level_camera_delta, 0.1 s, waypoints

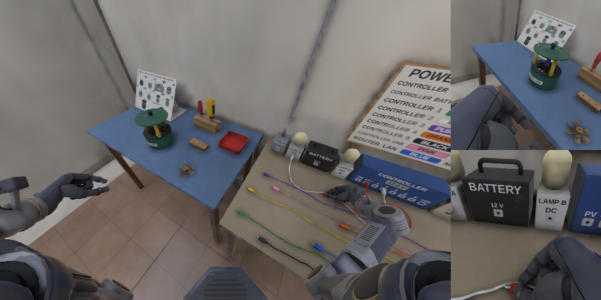R 491 652 345, -45 82 37, 62 -1 78, 0, tips 17 39 123, 16 57 125, 6 44 74, -10 40 66, -21 39 59. L -381 412 248, 56 69 45, 62 0 -78, 9, tips 15 -30 124, 15 -64 126, 7 -44 74, -10 -40 66, -21 -39 59. Base. Head 0 46. Camera 673, 0 72 70, 100 0 0

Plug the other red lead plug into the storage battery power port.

R499507499499499500500t498498501i500497499m500500499r500500500l500500499 L500500501500500500501t501500500i500500500m500500500r500500500l500500500 B500500500 E502499
